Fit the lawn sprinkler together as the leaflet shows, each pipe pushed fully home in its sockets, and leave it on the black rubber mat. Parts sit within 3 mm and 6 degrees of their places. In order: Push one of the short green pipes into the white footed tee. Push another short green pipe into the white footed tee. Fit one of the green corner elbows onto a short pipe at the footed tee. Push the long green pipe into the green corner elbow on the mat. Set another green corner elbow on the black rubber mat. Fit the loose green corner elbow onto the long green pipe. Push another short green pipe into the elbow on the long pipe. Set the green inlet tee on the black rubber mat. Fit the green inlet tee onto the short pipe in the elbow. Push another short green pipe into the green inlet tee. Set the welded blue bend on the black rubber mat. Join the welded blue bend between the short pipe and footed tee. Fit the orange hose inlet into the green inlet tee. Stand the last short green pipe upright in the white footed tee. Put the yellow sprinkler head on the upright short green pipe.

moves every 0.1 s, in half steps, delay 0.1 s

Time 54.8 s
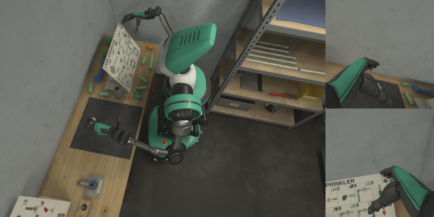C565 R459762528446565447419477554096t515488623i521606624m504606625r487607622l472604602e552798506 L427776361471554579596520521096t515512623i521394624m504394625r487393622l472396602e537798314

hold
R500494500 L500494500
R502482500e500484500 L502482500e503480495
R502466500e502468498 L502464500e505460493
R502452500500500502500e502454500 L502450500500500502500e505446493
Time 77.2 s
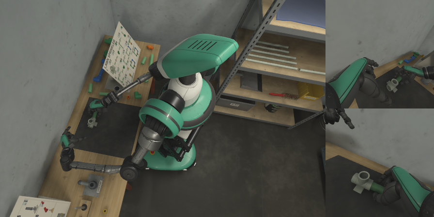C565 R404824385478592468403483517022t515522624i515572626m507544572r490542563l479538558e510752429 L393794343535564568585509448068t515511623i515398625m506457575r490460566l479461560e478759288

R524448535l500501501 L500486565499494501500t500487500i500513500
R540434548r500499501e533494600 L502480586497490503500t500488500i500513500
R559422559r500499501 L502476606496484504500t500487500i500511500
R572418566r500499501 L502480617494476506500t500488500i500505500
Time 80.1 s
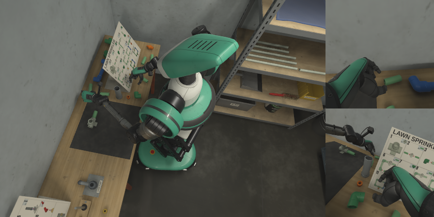C565 R471807442478592469403483517025t515520624i515574626m507544574r490540566l478539559e576736489 L391819427484577562598518503025t515481625i515425625m506457575r490460566l478461560e482773337

L496524535501502499500
L494530545
L494530542
L497526534
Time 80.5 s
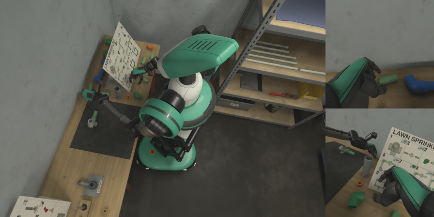C565 R471807442478592469403483517025t515520624i515574626m507544574r490540566l478539559e576736489 L390824434485576563598517502025t515481625i515425625m506457575r490460566l478461560e480771344

L499520524t500496500i500502500
L499514516499500499500t500495499e484488518
L500508511t501491498i501506499m500500498r500500498l501500498e484490507
L499504501500500500500t500495500i500504500m500499500r500500499l501500500
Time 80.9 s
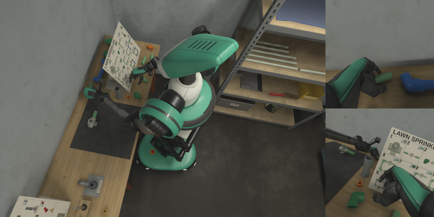C565 R471807442478592468403483517025t515520624i515574626m507544574r490540566l478539559e575736489 L390827439485577563599517502020t515477624i515427625m506457574r490460566l478461560e478768352

L500502500r500500501
Lt499499501i499502501m500500501r500500501l500500501
Lt499497500i499504500
Lt499496500i500505500
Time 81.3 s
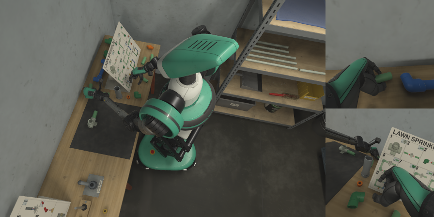C565 R471807442478592469403483517025t515520624i515574626m507544574r490540566l478539559e576736489 L390828439486576563599517502014t516473624i515431626m506456574r490460566l479461560e476767352

Lt499496500i500506500
Lt499499500i500503500
Lt500496499i501505499m500500499r500500499l500500499
Lt500491497i502509497m500500497r500500497l500500498
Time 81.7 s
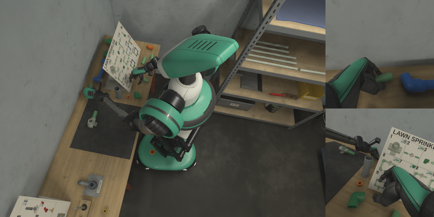C565 R471807442478592469403483517025t515520624i515574626m507544574r490540566l478539559e576736489 L390828439486576563599517502011t516471625i515434626m506457574r490460566l479461560e476767352

Lt500487496i502512496l501500497
Lt499492498i500507498m500500497r500500497
Lt499495499i500504499m500500497r500500497l501499497
Lm500500497r500500497
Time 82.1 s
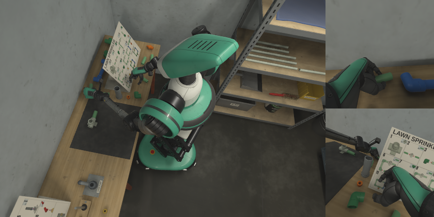C565 R471807442478592468403483517025t515520624i515574626m507544574r490540566l478539559e576736489 L390828439486576563599517502009t516470624i515435625m506456571r490460563l479461557e477767352

Lm500500497r500500497l500499498
L500498500m500500497r500499498
L500484500
L499466499
L499442499
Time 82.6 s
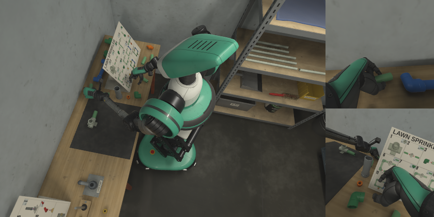C565 R471807442478592468403483517025t515520624i515574626m507544574r490540566l478539559e576736489 L390827439485576563599517502010t515470624i515434625m507456566r490459559l479460554e477767352

L497420500
L499394501500504500500e470498451
L501380501t501494498i500506498r499499499l500499499e457490443
L503376489500506500500t502492498i501507498m500499499r499499498
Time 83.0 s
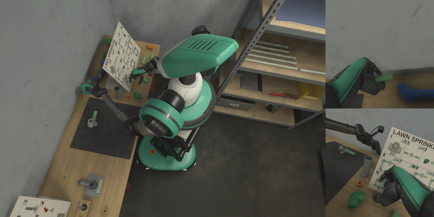C565 R471807442478592468403483517025t515520624i515574626m507544574r490540566l478539559e576736489 L389811439486576563599517502010t515470624i515435625m507456566r490459559l479460554e475769344

L503382472501506499500t501491498i501508498m500499498l500499498
L503402438500506500500t501490497i501509498m500499498r500499498
L506428407500506500500t501489497i502510497m500500498
L507460383500506500500t501489497i502511497l500500499e498494383
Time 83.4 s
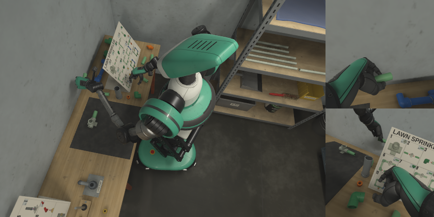C565 R471807442478592468403483517025t515520624i515574626m507544574r490540566l478539559e576736489 L390787433488577563599517498010t516470624i515435625m507455564r490458557l478459552e469768332

L508480373500508500500m500500499r500499499e505484373
L508492370500508500500t501489497e514474370
L508496373501508501500e520462373
L508500373500506500500e522450373
